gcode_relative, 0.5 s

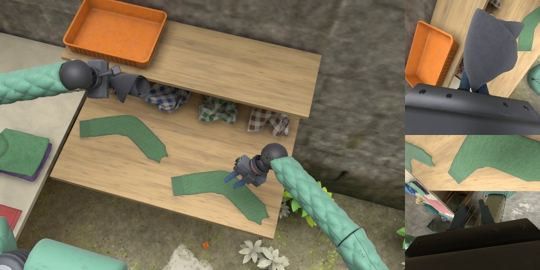R 603 -252 173, -28 56 -78, -16 -83 -53, 30. L 704 176 472, 53 -20 -83, -84 -24 -48, 10. Base. Camera -19 -317 1705, 45 12 -89, 28 -96 1

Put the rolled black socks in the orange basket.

T1 G91 G1 X-2.2 Y-5.0 Z-7.4 A0.2 B-5.7 C6.1 S29.7
T2 G91 G1 X10.5 Y17.9 Z8.9 A0.5 B0.2 C-0.9 S5.6
